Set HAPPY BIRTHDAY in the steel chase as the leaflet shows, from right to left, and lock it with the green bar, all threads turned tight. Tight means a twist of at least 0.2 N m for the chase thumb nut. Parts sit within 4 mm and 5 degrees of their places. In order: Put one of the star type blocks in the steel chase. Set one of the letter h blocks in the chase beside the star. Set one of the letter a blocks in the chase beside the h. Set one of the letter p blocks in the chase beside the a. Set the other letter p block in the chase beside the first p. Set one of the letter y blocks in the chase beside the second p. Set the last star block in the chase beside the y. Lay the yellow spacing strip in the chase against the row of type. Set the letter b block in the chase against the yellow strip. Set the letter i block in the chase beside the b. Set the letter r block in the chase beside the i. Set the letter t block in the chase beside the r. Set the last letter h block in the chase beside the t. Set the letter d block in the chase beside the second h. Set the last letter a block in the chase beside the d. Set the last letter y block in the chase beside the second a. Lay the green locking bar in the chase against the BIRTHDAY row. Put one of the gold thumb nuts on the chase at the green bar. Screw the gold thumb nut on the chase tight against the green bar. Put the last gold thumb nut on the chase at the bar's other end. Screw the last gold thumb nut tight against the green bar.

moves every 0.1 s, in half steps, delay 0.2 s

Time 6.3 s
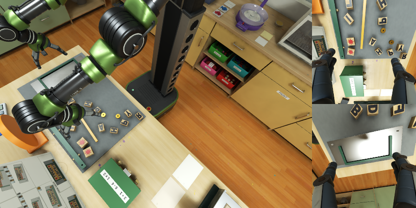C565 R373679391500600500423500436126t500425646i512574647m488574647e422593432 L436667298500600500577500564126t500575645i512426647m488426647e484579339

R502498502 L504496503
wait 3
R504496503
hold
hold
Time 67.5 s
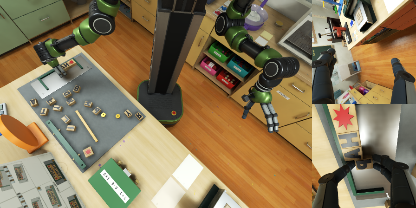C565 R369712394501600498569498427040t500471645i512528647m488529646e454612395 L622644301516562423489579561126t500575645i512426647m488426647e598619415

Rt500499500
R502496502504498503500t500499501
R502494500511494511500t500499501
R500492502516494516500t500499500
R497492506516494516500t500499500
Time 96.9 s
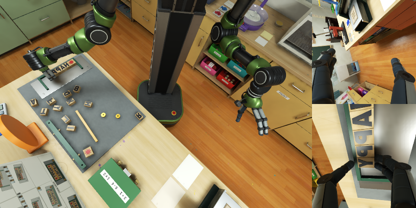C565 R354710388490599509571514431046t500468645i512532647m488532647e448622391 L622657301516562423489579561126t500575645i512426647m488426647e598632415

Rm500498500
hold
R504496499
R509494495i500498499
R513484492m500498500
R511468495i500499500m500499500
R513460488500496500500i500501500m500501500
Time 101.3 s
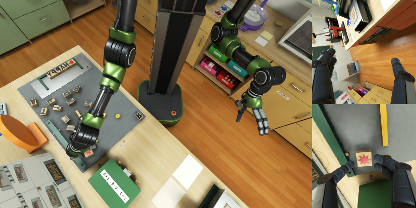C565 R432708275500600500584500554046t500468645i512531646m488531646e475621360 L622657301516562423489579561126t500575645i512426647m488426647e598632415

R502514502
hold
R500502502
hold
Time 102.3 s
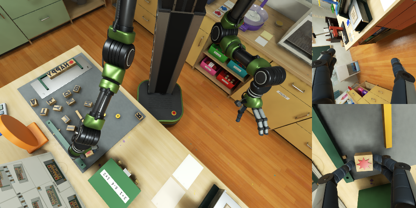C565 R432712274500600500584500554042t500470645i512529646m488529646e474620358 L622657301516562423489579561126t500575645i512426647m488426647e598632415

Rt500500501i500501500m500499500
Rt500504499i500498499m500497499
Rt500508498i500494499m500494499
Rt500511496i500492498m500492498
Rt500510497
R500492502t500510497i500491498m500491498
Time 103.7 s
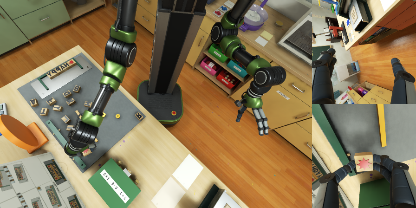C565 R431704276500600500586500551035t500474645i512526646m488526646e475622362 L622657301516562423489579561126t500575645i512426647m488426647e598632415

R415494612500542500500
R409498622500544500500
R405498627502546500500
R403498627502546500500
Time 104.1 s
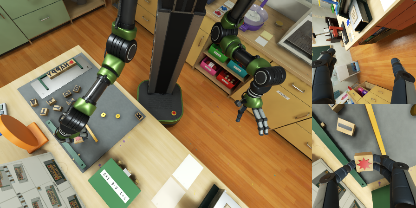C565 R420702290500600499593500536035t500474645i512526646m488526646e475626371 L622657301516562423489579561126t500575645i512426647m488426647e598632415

R403498627502548500500
R403500627500548500500
R403498627500548502500
R403498627500548502500
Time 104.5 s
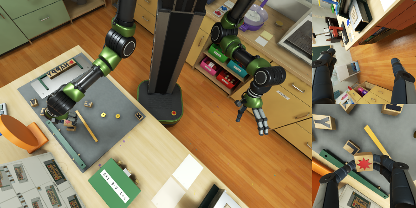C565 R401702314501600500600499505035t500474645i512526646m488526646e473628380 L622657301516562423489579561126t500575645i512426647m488426647e598632415

R404498629502546502500
R403498627502546500500
R403498627502546500500
R403498627502548502500
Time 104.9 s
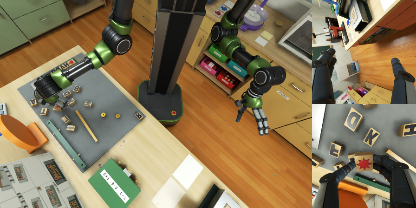C565 R384702336500600499597499477035t500474645i512526646m488526646e468628384 L622657301516562423489579561126t500575645i512426647m488426647e598632415

R403498627502548502500
R407498625502546502500
R412496618500544502500
R425498604500538502500
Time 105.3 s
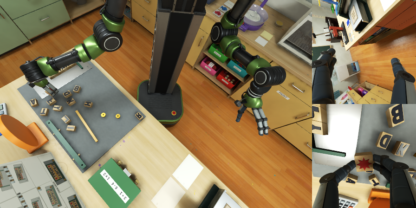C565 R367702357500600500587499450035t500474645i512526646m488526646e459625386 L622657301516562423489579561126t500575645i512426647m488426647e598632415

R438498584500530502500
R459498558502520500500
R478498531502512500500
hold
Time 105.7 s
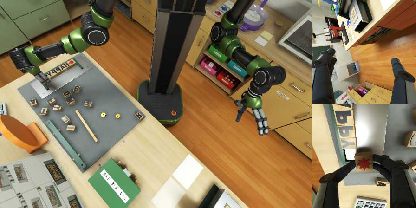C565 R354702374500600499574499433035t500474645i512526646m488526646e446620387 L622657301516562423489579561126t500575645i512426647m488426647e598632415

L502500502
hold
hold
hold
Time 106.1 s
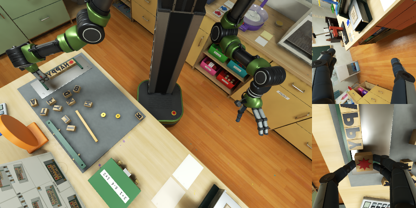C565 R352702377500600500571500430035t500474645i512526646m488526646e442618388 L622657301516562423489579561126t500575645i512426647m488426647e598632415

R504504503495498505500
R505510505491498507500
R507518505
R504518503
R502516502
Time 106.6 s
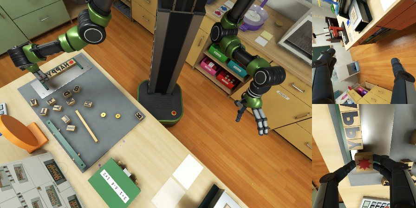C565 R352703377499600498572500430035t500474645i512526646m488526646e444619389 L621657301516562423489579561126t500575645i512426647m488426647e598632415

R500512502
R502508504
R505504505
R507502505
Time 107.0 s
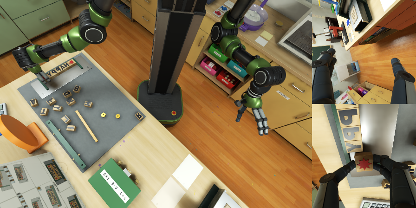C565 R352706377497600496572499431035t500474645i512526646m488526646e444619389 L622657301516562423489579561126t500575645i512426647m488426647e598632415

hold
R504504501
R502508502
R502512502
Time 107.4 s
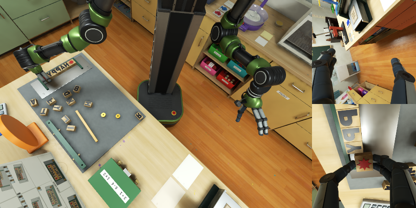C565 R353707378497600496572499431035t500474645i512526646m488526646e444619389 L622657301516562423489579561126t500575645i512426647m488426647e598632415

R502514502
R502514502
R502510502
hold
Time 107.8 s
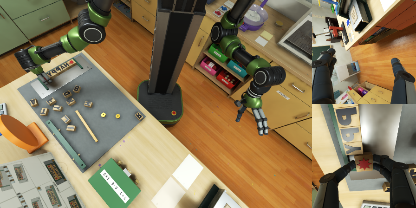C565 R353709378497600496572499431035t500474645i512526646m488526646e443619389 L622657301516562423489579561126t500575645i512426647m488426647e598632415

R500500502
hold
hold
R502498502
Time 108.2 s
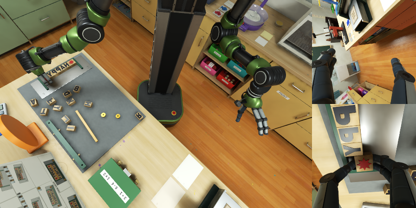C565 R353711378497600496572499431035t500474645i512526646m488526647e442618388 L622657301516562423489579561126t500575645i512426647m488426647e598632415

Rt500507499i500493499m500492498
Rt500502500i500498500m500497500
Rt500499500i500501500m500501500
Rt500498500i500502500m500502500
Rt500497500i500504500m500504500
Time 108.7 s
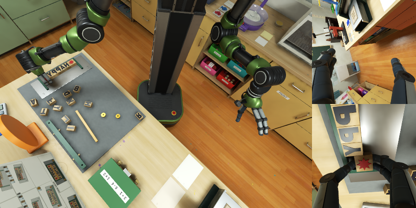C565 R353711378497600496572499431036t500473645i512526646m488526647e442618388 L622657301516562423489579561126t500575645i512426647m488426647e598632415

hold
Ri500502500
Rt500498500
R502498502500500502500
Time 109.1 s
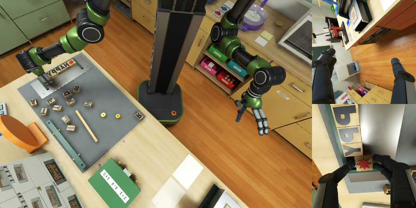C565 R353711378497600496572499431042t500470645i512530647m488529647e442618388 L622657301516562423489579561126t500575645i512426647m488426647e598632415

R500498500509500505500
R500496500519502510500t500499500
R497494504522502511500i500501500
R493494509520502512500
R490496513
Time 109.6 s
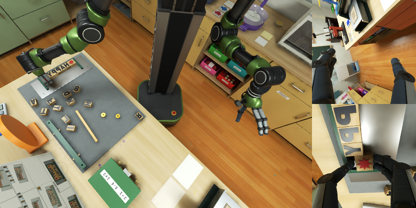C565 R352711378495600501572504430045t500469645i512530647m488530647e442618387 L622657301516562423489579561126t500575645i512426647m488426647e598632415

R488498516
R488498518
R488498518
R490496513
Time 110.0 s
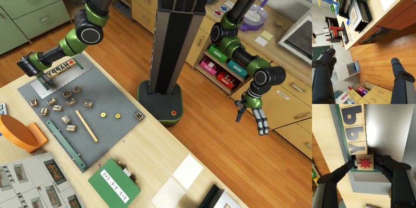C565 R351711379490599509571514431045t500468645i512531647m488530647e441617386 L622657301516562423489579561126t500575645i512426647m488426647e598632415

R493496509
hold
hold
Ri500499500
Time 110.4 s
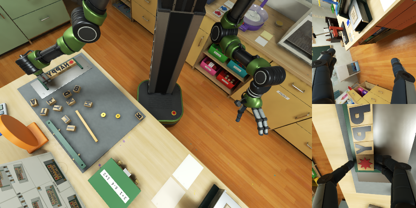C565 R349711382490599509571514431046t500468645i512531647m488531647e439615386 L622657301516562423489579561126t500575645i512426647m488426647e598632415

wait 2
R506494497m500499499
R509486493
R511472493
R509460495
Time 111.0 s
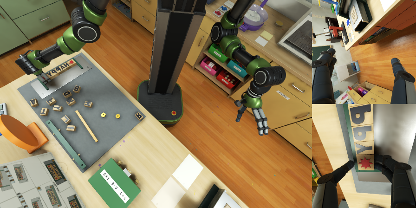C565 R349710381490599509571514431046t500468645i512531647m488531647e439615386 L622657301516562423489579561126t500575645i512426647m488426647e598632415

R508466497
hold
R504494501
Rm500501501
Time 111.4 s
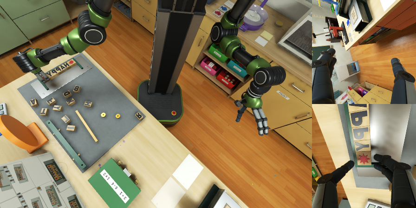C565 R350705380490599509571514431045t500468645i512531647m488530646e444619387 L622657301516562423489579561126t500575645i512426647m488426647e598632415

hold
R504496499500498500500t500504500i500496500m500497500
R518490486500490500500t500512500i500488500m500488500
R536486467498478498500i500488500m500488500
R563488444495464495500t500503499i500497499m500497499
